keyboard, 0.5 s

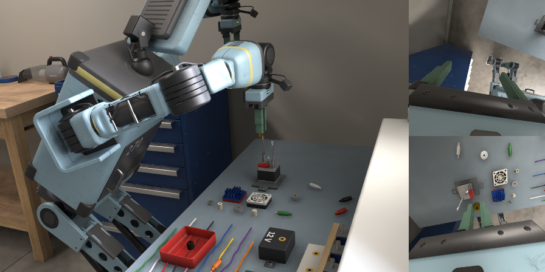R 128 412 1214, -1 100 0, -43 0 -90, 15. L 84 257 1657, 0 100 0, -33 0 -94, 110. Base. Camera 599, -3 33 94, 100 9 0

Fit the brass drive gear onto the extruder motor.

R> d19 f62 w30 x5
